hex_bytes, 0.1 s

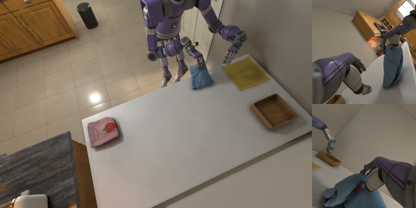R 251 894 771, 27 71 -65, 27 -71 -65, 4, tips 18 39 123, 28 57 125, 5 60 124, -12 56 122. L 436 901 808, -36 74 -56, 40 67 63, 48, tips 15 -15 125, 21 -78 125, 4 -78 125, -12 -79 122. Base. Camera 1833, -8 88 47, 100 9 0

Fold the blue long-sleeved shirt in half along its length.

7FB8877F28A47FA801FFF800800800800800800800800800800800800800800800800800800801800800800800800800800800800800800800800800800
